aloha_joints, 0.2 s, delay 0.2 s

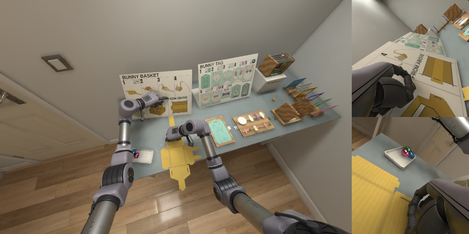R joints 11 0 90 -144 88 111, 459 -64 -4, 1 2 -100, 31 95 2, 0, tips 15 41 104, 21 51 105, 5 45 62, -12 43 56, -28 40 51. L joints 44 -6 43 -124 58 92, 689 -32 106, 34 -32 -88, -30 85 -43, 0, tips 33 -78 95, 27 -113 121, 5 -40 64, -11 -37 59, -27 -36 55. Torso joints 512. Base. Camera 224 -18 728, 47 -13 -87, -27 -96 0
[0.766, -0.110, 0.747, -2.172, 1.010, 1.604, 0.00, 0.033, -0.078, 0.095, 0.027, -0.113, 0.121, 0.005, -0.040, 0.064, -0.011, -0.037, 0.059, -0.027, -0.036, 0.055, 0.193, -0.002, 1.571, -2.513, 1.527, 1.940, 0.00, 0.015, 0.041, 0.104, 0.021, 0.051, 0.105, 0.005, 0.045, 0.062, -0.012, 0.043, 0.056, -0.028, 0.040, 0.051, 0.512, 0.000, 0.000, 0.000]

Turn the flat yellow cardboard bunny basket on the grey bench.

[0.762, -0.111, 0.755, -2.183, 1.006, 1.617, 0.00, 0.033, -0.078, 0.095, 0.027, -0.111, 0.121, 0.005, -0.040, 0.064, -0.012, -0.037, 0.059, -0.027, -0.036, 0.055, 0.201, 0.008, 1.558, -2.499, 1.536, 1.928, 0.00, 0.015, 0.040, 0.109, 0.021, 0.050, 0.110, 0.005, 0.044, 0.074, -0.012, 0.040, 0.066, -0.027, 0.037, 0.059, 0.512, 0.000, 0.000, 0.000]
